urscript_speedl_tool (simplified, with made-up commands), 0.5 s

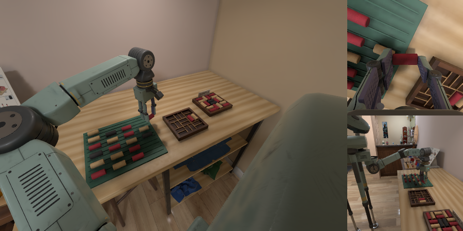R -113 396 477, -1 100 0, 60 1 80, 43. Base. Camera 475, 0 65 76, 100 0 0

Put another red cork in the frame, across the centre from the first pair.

speedl(in_tool([-0.132, 0.084, 0.000, -0.01, 0.00, -1.33]), a=5)
rq_move(173)
set_base([0.000, 0.000, 0.000])
